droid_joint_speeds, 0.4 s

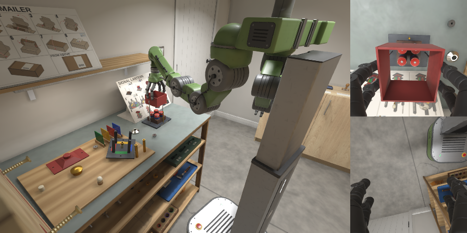R joints 73 -58 92 77 122 145 -40, 164 -463 90, 0 0 -100, 0 100 0, 126, tips 18 -74 147, 18 74 147, -18 74 147, -18 -74 147. L joints -8 34 49 34 111 158 44, 631 119 199, 0 0 -100, -26 97 0, 96, tips 19 57 147, 18 -54 147, -18 -55 147, -18 57 146. Torso joints 746. Base. Camera -272 745 635, 66 -58 -48, -65 -76 3

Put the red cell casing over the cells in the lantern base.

[0.00, -0.01, 0.02, 0.00, -0.01, 0.01, -0.01, 0.00, 0.000, 0.000, 0.000, 0.000, 0.000, 0.000, 0.000, 0.000, 0.000, 0.000, 0.000, 0.000, -0.01, -0.15, -0.16, 0.07, 0.51, -0.61, 0.52, 0.36, 0.000, 0.000, 0.000, 0.000, 0.000, 0.000, 0.000, 0.000, 0.000, 0.000, 0.000, 0.000, -0.004, 0.000, 0.000, 0.000]
